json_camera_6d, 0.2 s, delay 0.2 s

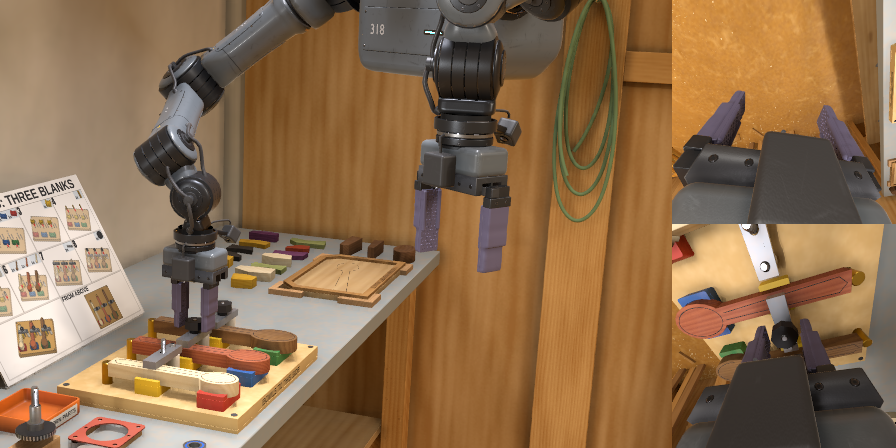R -230 158 1576, -4 98 21, -92 -12 38, 41. L 138 30 1106, -4 98 22, -59 -20 78, 94. Base. Camera 1456, 4 -98 -22
{"right": {"position": [-0.230, 0.158, 1.576], "rotation": [-0.397, 0.181, -0.900, -0.917, -0.121, 0.381], "gripper": 0.041}, "left": {"position": [0.138, 0.030, 1.106], "rotation": [-0.808, 0.096, -0.582, -0.588, -0.196, 0.784], "gripper": 0.094}, "base": [0.000, 0.000, 0.000]}

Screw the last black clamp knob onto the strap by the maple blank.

{"right": {"position": [-0.231, 0.143, 1.575], "rotation": [-0.403, 0.180, -0.897, -0.914, -0.122, 0.387], "gripper": 0.040}, "left": {"position": [0.138, 0.030, 1.106], "rotation": [-0.808, 0.096, -0.582, -0.588, -0.196, 0.784], "gripper": 0.094}, "base": [0.000, 0.000, 0.000]}
